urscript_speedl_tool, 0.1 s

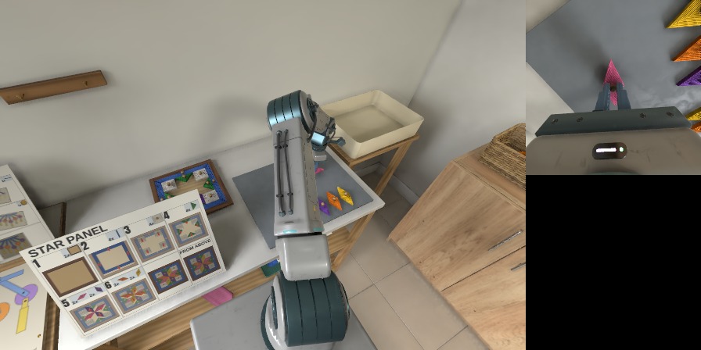R 216 752 709, 0 100 0, 8 0 -100, 11. Base. Camera 797, 0 75 66, 100 0 0

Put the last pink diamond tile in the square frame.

speedl(in_tool([-0.159, 0.009, -0.097, -0.08, -0.01, -0.17]), a=5)
rq_move(254)
set_base([0.000, 0.000, 0.00])
